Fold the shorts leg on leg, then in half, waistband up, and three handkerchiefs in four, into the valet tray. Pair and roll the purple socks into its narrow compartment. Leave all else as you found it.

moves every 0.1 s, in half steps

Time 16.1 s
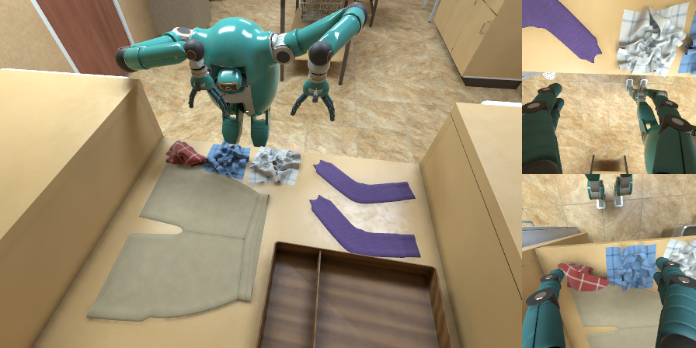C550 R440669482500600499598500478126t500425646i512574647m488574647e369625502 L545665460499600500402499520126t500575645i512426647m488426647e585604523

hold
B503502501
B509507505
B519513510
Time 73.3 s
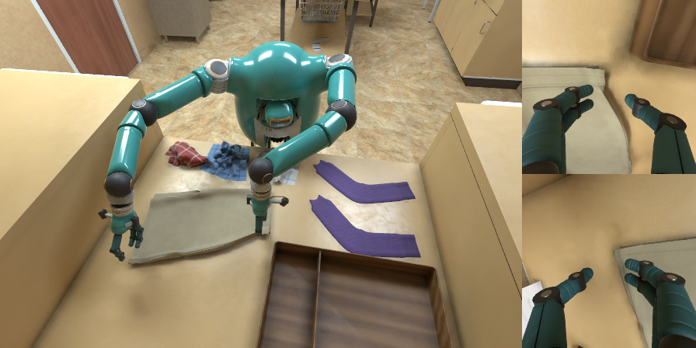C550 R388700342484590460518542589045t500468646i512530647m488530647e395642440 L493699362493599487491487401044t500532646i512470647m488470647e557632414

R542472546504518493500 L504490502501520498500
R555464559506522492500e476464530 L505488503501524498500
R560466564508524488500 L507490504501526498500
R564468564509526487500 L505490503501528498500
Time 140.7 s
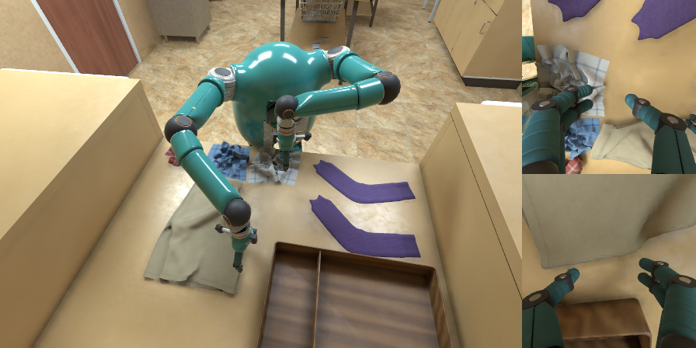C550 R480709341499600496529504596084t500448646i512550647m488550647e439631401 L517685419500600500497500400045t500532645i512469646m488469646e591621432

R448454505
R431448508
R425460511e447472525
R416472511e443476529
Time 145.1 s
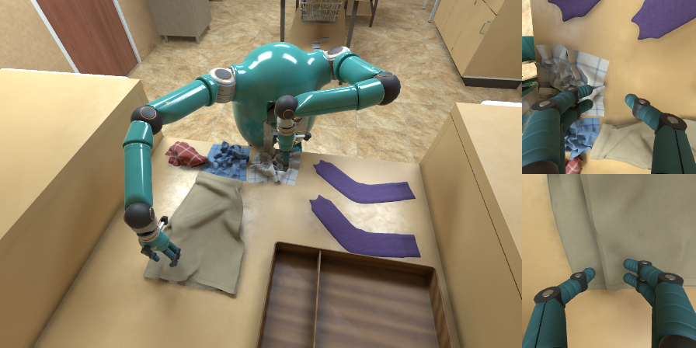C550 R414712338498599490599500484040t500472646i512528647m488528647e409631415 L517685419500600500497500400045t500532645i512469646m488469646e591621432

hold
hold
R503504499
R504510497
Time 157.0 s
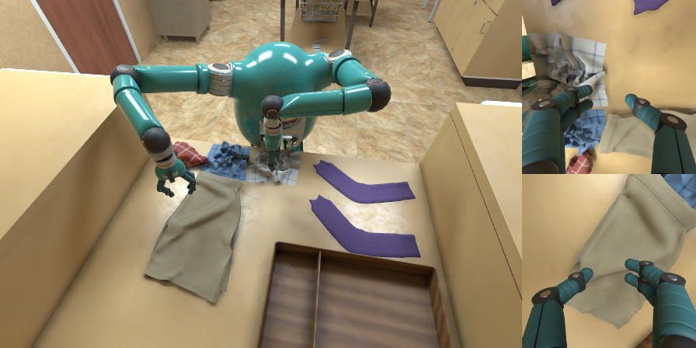C550 R426685387500600500595500531045t500468646i512530647m488530646e388617450 L505685419500600500484500401045t500532645i512469646m488469646e581621423

R537500476500490500500 B500500479
R538500474500490500500 B500500478
R539500473498490499500 B500501477
R540500471498490499500 B500501476
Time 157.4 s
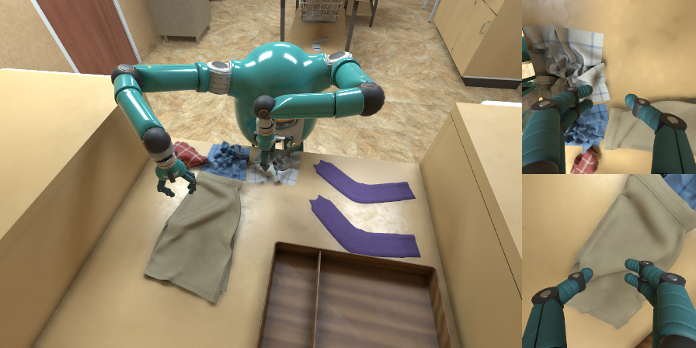C550 R426685387500600500595500532045t500468646i512530647m488530646e389616451 L500685419500600500478500402045t500532645i512469646m488469646e575621419

R542498470500492500500 B500500476
R542500470500490500500e530490459 B500500475
R540500471500490500500e528494463 B500500475
R541498472500490500500e525500463 B500500475
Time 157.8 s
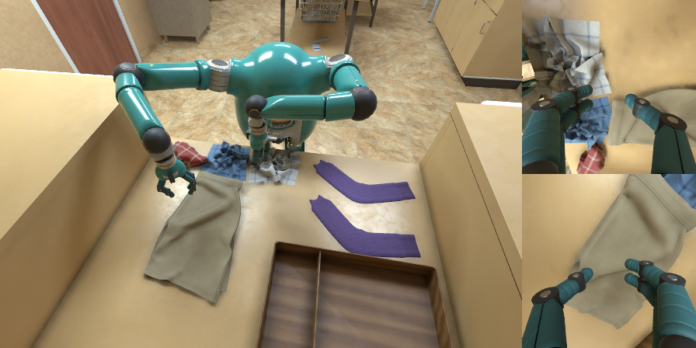C550 R426685387500600500595500531045t500468646i512530647m488530646e390615451 L493685421500600500470500405045t500532645i512469646m488469646e569621414

R543500473500490500500e525502463 B500500476
R541500472500490500500e527498464 B500500476
R541500472500490500500 B500500476
R540500471500490500500 B500500476
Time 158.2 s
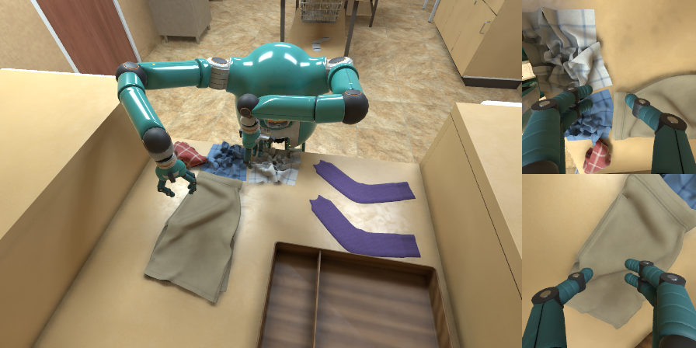C550 R426685387500600501595500532045t500468646i512530647m488530646e392615452 L487685422500600500463500407045t500532645i512469646m488469646e562621410

R539500473500490500500 B500500476
R539500473498492499500 B500500477
R538500474498492499500 B500500478
R535500475500492500500 B500500479
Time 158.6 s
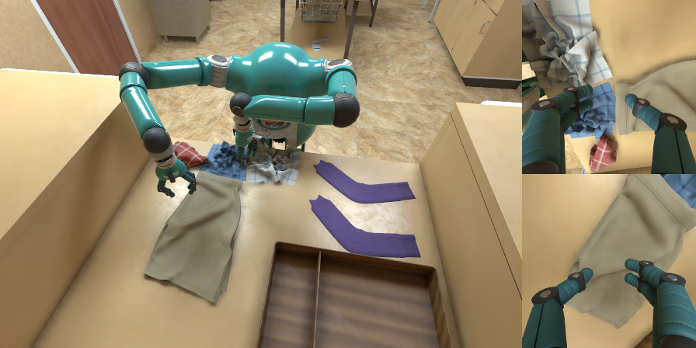C550 R426685387500600500595500531045t500468646i512530647m488530646e394616453 L482685424500600500457500410045t500532645i512469646m488469646e555621407

R534500477500492500500 B500500480
R534500477500492500500 B500501481
R531500478500492500500e523498476 B500501482
R528500480500494500500e522496478 B500500483
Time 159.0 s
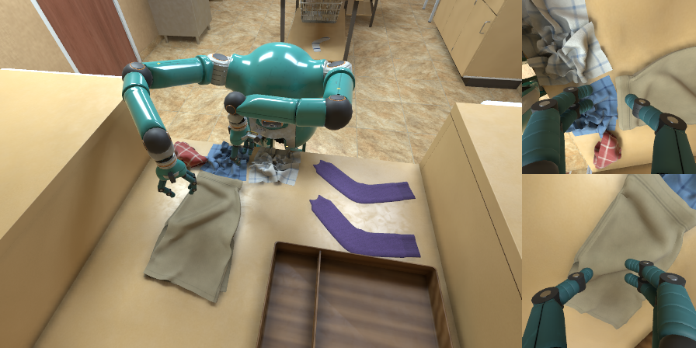C550 R426685386500600501595500531045t500468646i512530647m488530646e396617454 L477685426500600500452500412045t500532645i512469646m488469646e550621405

R525500481500494500500 B500500484
R522500482500494500500 B500500486
R522500484498494499500 B500500487
R518500487 B500500489
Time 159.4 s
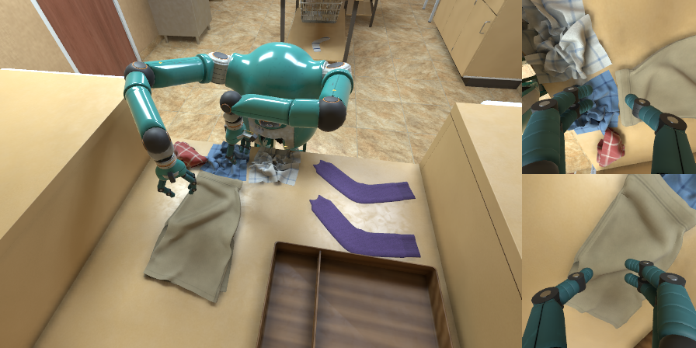C550 R426685386500600500595500531045t500468646i512530647m488530646e397617455 L474685428500600500448500414045t500532645i512469646m488469646e545621403

R514500489500496500500 B500500490
R513500491 B500500492
R511500492500498500500 B500500494
R507500495499498502500 B500500495
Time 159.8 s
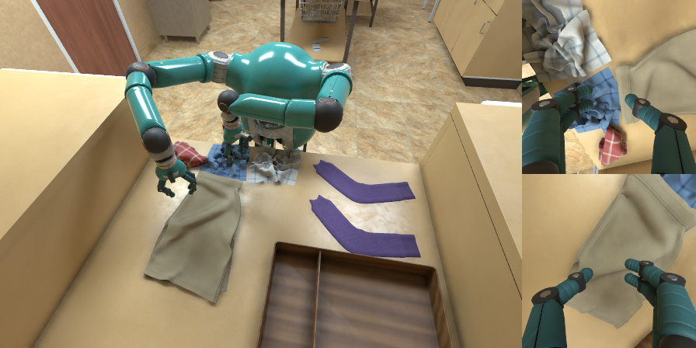C550 R426685386500600500595500531045t500468646i512530647m488530646e398617455 L472685429500600500446500416045t500532645i512469646m488469646e543621403

R504500497
R503500499
hold
hold
hold
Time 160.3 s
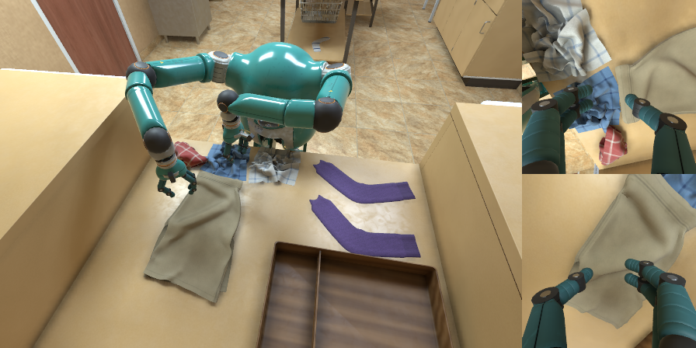C550 R426685386500600500595500531045t500468646i512530647m488530646e399617455 L472685429500600500446500416045t500532645i512469646m488469646e542621402

R498500508500488500500 L498500495500496500500
R498500517499476502500 L496502491497494501500
R498502526497472501500 L495506488497492501500
R500504531497468501500 L495508488497492501500
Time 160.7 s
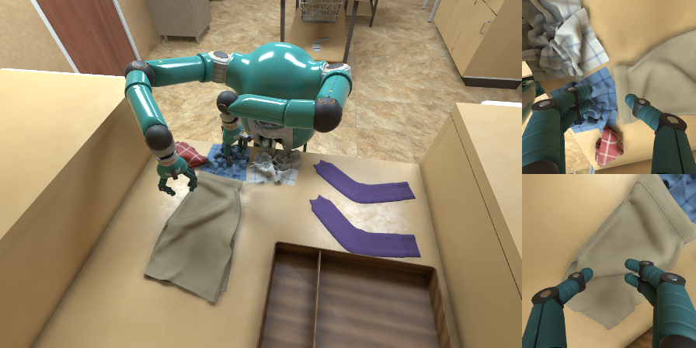C550 R426685389499600499591501542045t500468646i512530647m488530646e396617458 L472685428499600499448499414045t500532645i512469646m488469646e542621402

R499506538497466501500 L495512488497492501500
R502508544499466502500 L495514488497490501500
R504510549499464502500 L494518490497490501500
R505510552499464502500i500501500m500501500e477494536 L494520490497490501500
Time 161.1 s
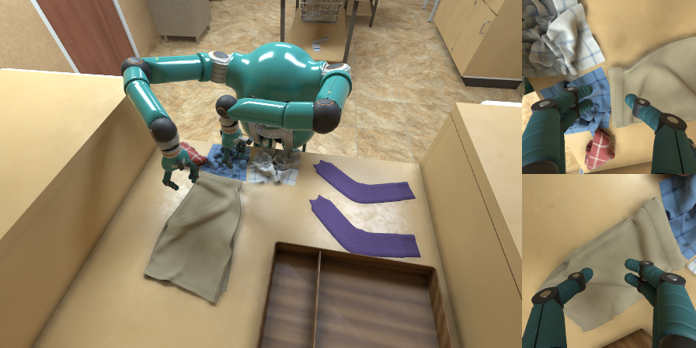C550 R426686399498600497575503566045t500468646i512530647m488530646e391617465 L470688425499600497455497411045t500532645i512469646m488469646e542623402

R506512555497464501500e478490538 L494520490499490502500
R507512557497464501500e477494540 L494522490499490502500
R509520563499464502500 L494526490497490501500
R509522563499466502500 L493526492495490502500
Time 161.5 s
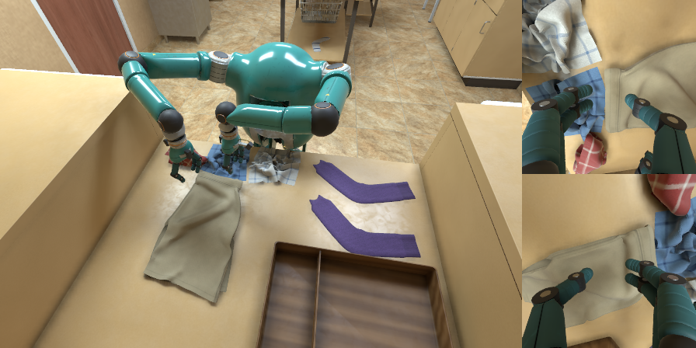C550 R428689409498600495558505581045t500468646i512531647m488531646e386616473 L469692423499600496461496408045t500532645i512469646m488469646e541625402

R511538566499468502500 L494532495496490503500
R511550571498472504500 L494536495496492503500
R513556572498474504500 L494538495497492501500
R512552564497476501500 L496536496497492501500
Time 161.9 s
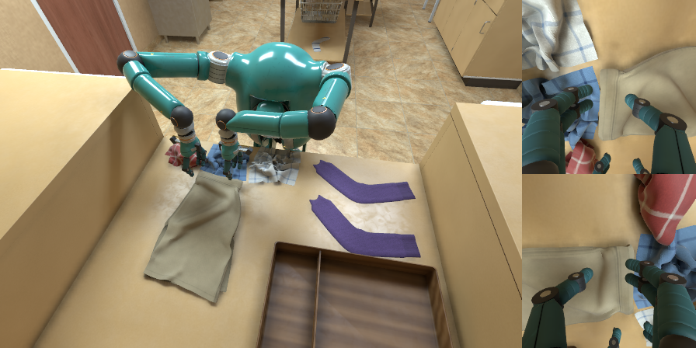C550 R430699426497600493535508593045t500468646i512531647m488531646e381620480 L467700421498600493469492405045t500532645i512469646m488469646e539629402

R509532540498486499500 L496522498
R503510515500496500500
hold
hold
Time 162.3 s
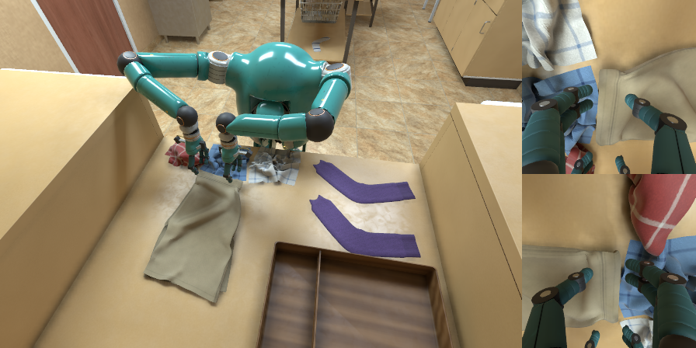C550 R432703431497600491529509595045t500468646i512531647m488531646e380621483 L467703421497600492470492405045t500532645i512469646m488469646e538630402

L503512508487500504500
L503524517474498507500
R500500500 L502532519469500509500
L500534513470500510500
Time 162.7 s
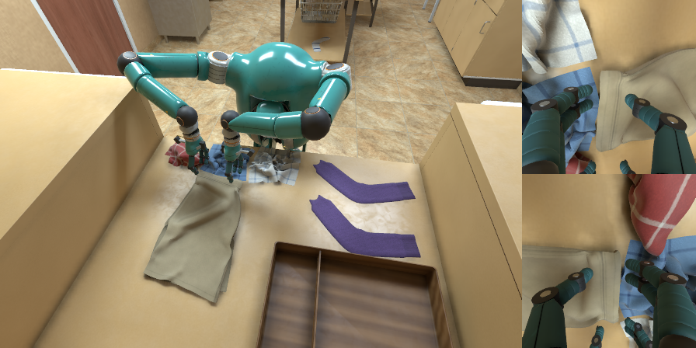C550 R432703431497600492529509595045t500468646i512531647m488531646e380621483 L467708423493597477472476407045t500532645i512469646m488469646e535629403

L501534507481500506500
L501530503
L500518500
hold
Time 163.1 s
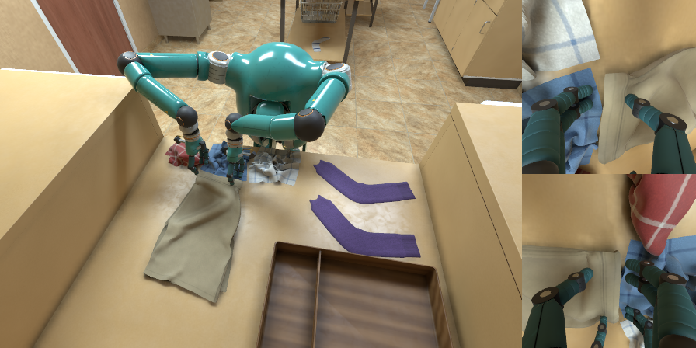C550 R432703431497600492529509595045t500468646i512531647m488531646e380621482 L467713424491595469472468410045t500532645i512469646m488469646e532632404

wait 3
L501502498
hold
L500502500
L498502499
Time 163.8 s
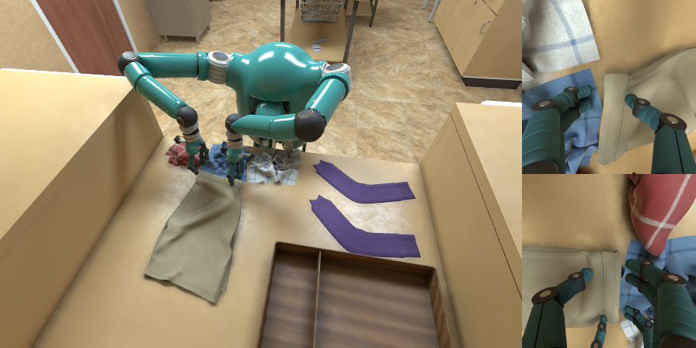C550 R432703431497600492529509595045t500468646i512531647m488531646e380621482 L467714424491595469472468409045t500532645i512469646m488469646e532632404

hold
hold
hold
L504500506
L504500513
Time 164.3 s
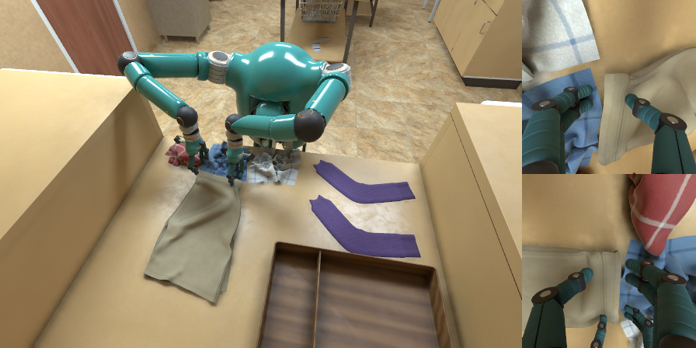C550 R432703431497600492529509595045t500468646i512531647m488531646e380621482 L467714424491595469472468409045t500532645i512469646m488469646e532632404

L504500518
L504500518
L504500518
L504500518
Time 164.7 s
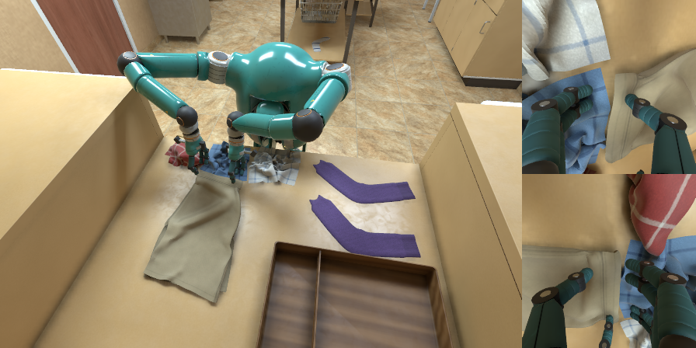C550 R432703431497600492529509595045t500468646i512531647m488531646e380621482 L468714428491595469472468410045t500532645i512469646m488469646e531632405

L504500518
L503500515
L503500508
hold
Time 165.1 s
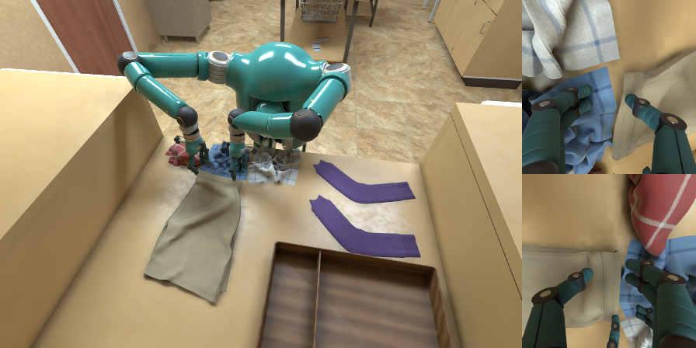C550 R432703431497600492529509595045t500468646i512531647m488531646e380621482 L469714431491595469472468410045t500532645i512469646m488469646e530633405

hold
L499488497
L499478493
L498480486507500499500
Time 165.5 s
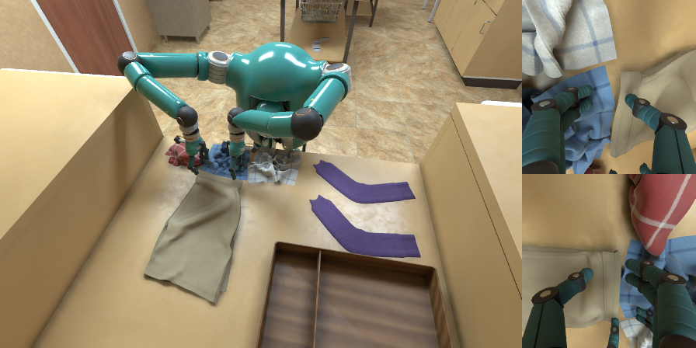C550 R432703431497600492529509595045t500468646i512531647m488531646e380621482 L469712430491595469472468410045t500532645i512469646m488469646e531631405

L497488480515500497500
L496494473521500495500
L495496466523500494500
L494498463523500494500
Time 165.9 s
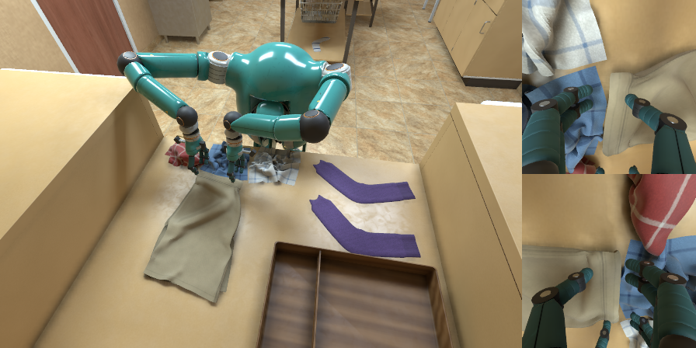C550 R432703431497600492529509595045t500468646i512531647m488531646e380621482 L468710425494598482471481406045t500532645i512469646m488469646e536632403

L496498464519500494500
L497498479511502496500
hold
L500500500500500500500
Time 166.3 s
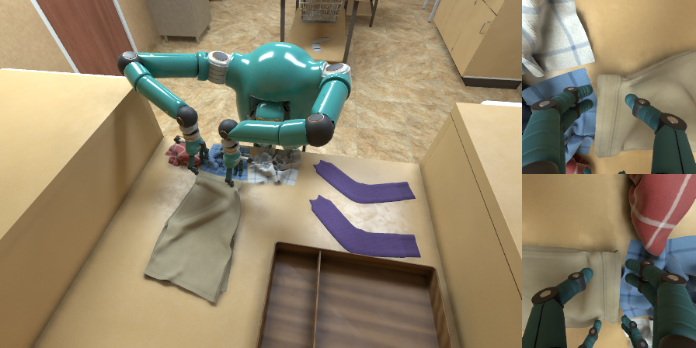C550 R432703431497600492529509595045t500468646i512531647m488531646e380621482 L468709421497600492470491405045t500532645i512469646m488469646e539634401

hold
L502502501497500501500
L500502509489500504500
L499504515478500507500
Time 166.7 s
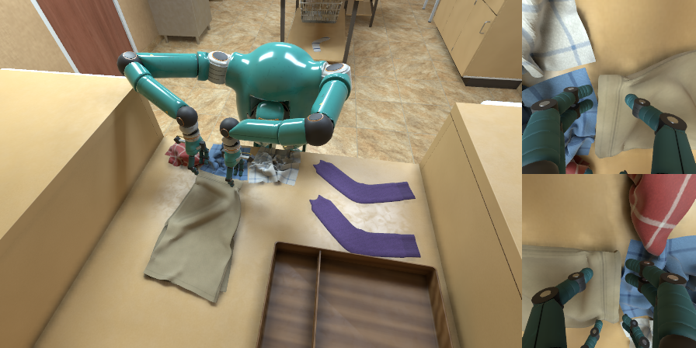C550 R432703431497600492529509595045t500468646i512531647m488531646e380621482 L468710421495599486471485405045t500532645i512469646m488469646e538634402

L498508517469500509500
L497514514469500509500e468484515
L498518508481500506500
L501522503492500503500
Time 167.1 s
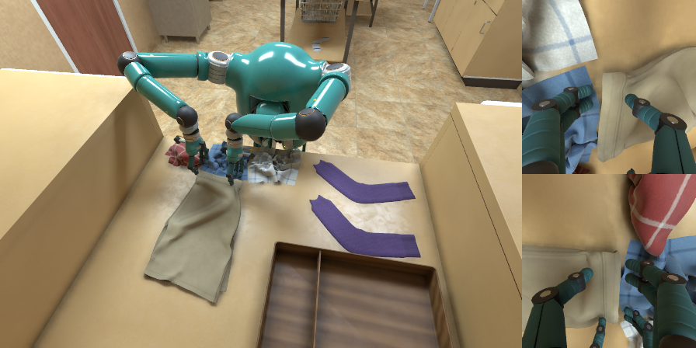C550 R432703431497600492529509595045t500468646i512531647m488531646e380621482 L467713423490595469472467410045t500532645i512469646m488469646e533631404

L502516501
hold
hold
L500500500
hold
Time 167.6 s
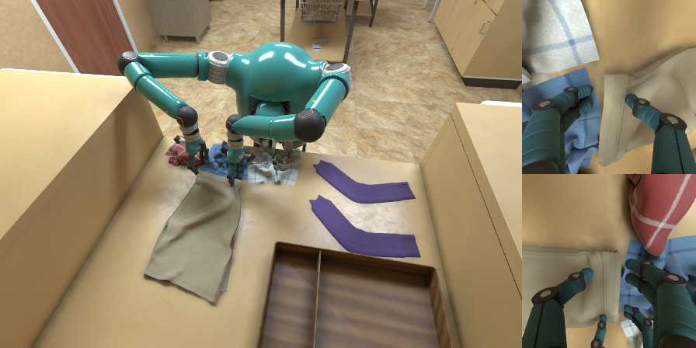C550 R432703431497600492529509595045t500468646i512531647m488531646e380621482 L467714424490594468472467410045t500532645i512469646m488469646e532632404

L499502497
hold
L500504500
L500504500m500499501
Li500499501
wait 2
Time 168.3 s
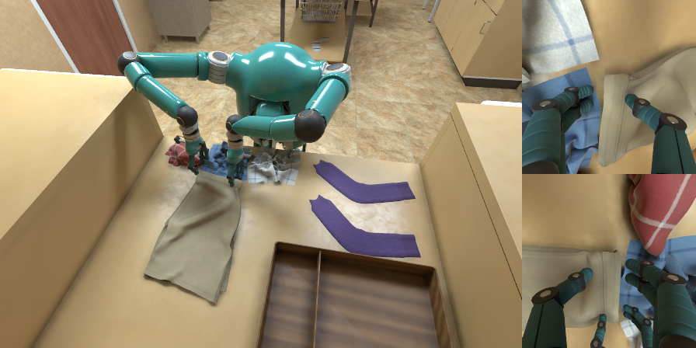C550 R432703431497600492529509595045t500468646i512531647m488531646e380621482 L467715423490594469472467410044t500532645i512470646m488470646e533633404

hold
Li500498501m500497500
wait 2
L502504505i500497501
L503504513m500497501
L504504518
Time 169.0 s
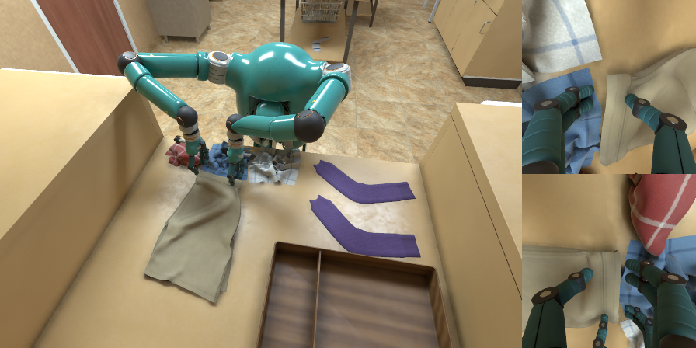C550 R432703431497600492529509595045t500468646i512531647m488531646e380621482 L468715425490594469472467410044t500532645i512471646m488470646e532633404

L506502519
L505502521i500495501
L505504521m500496501
L506504519
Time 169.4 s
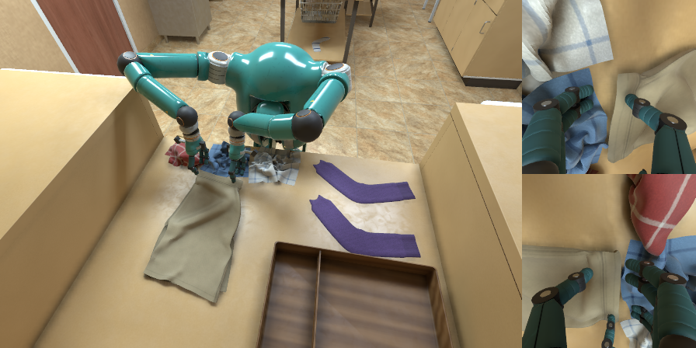C550 R432703431497600492529509595045t500468646i512531647m488531646e380621482 L469714429490594469472467410044t500532645i512471647m488470647e531633405

L505504516i500495501
L502504510
Li500494501
L501504503
Lm500495501
L502502501i500494500
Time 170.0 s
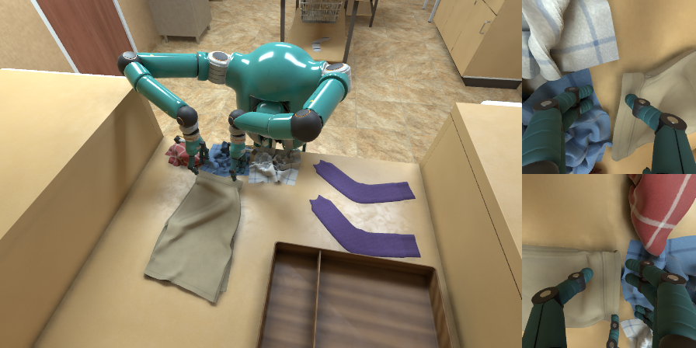C550 R432703431497600492529509595045t500468646i512531647m488531646e380621482 L469714430490594469472467410045t500532645i512470647m488470647e530633405

L500492500
L500484500i500494500
L499480497503500499500i500499500m500499500
L499484493508500497500i500503500m500503499
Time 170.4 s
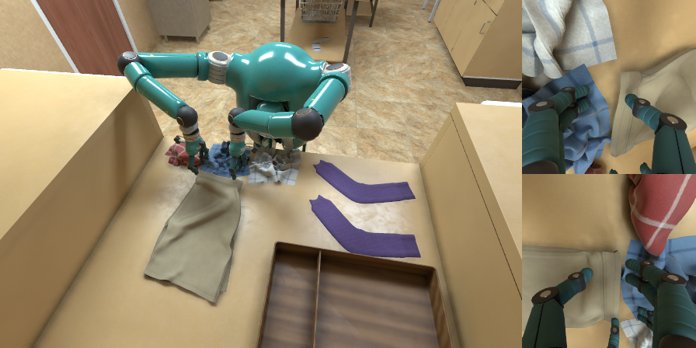C550 R432703431497600492529509595045t500468646i512531647m488531646e380621482 L469712431490595469472467410049t500532645i512465647m488466647e531631405

L497490485513500496500i500504500
L497496479518500496500
L496496473519498494500i500502500
L496498469519500494500
